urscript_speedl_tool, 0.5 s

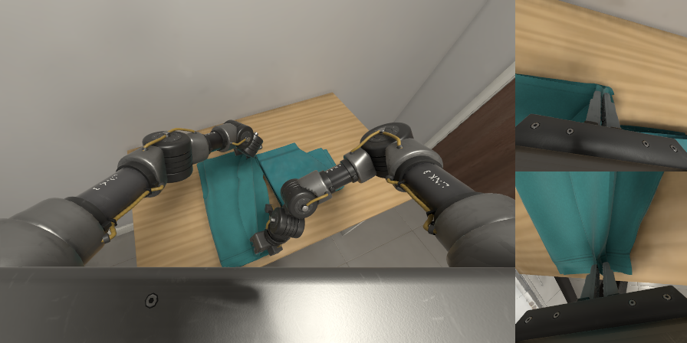R 6 721 140, -35 93 -14, 86 38 36, 8. L -52 716 569, -12 82 56, 95 -6 30, 4. Base. Head 0 58. Camera 757, 0 85 53, 100 0 0

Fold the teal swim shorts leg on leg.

speedl(in_tool([0.001, 0.003, -0.006, 0.00, 0.00, 0.00]), a=5) # right
rq_move(161) # right
speedl(in_tool([0.000, 0.000, -0.002, 0.00, 0.00, 0.00]), a=5) # left
rq_move(163) # left
set_base([0.000, 0.000, 0.000])
set_head([0.00, 0.00])
